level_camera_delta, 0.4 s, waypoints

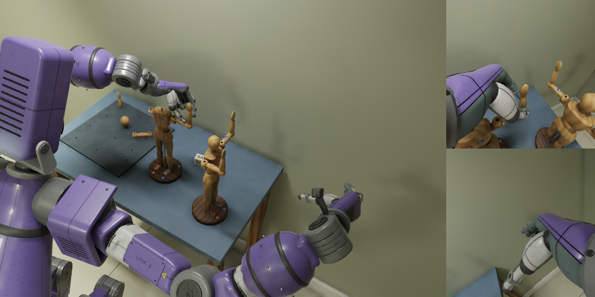R 289 735 589, -22 57 79, 96 0 27, 96, tips 15 -12 123, 21 106 124, 4 106 125, -13 107 122. L -56 785 900, 45 81 -38, -65 0 -76, 11, tips 15 -29 124, 15 -65 125, 7 -44 74, -10 -40 66. Base. Camera 1094, 4 71 70, 100 -6 0

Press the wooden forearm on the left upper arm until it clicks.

R500500500i500500500r500500500 L500500500500500500493t500496500i500506500m500500500r500500499 B500500500
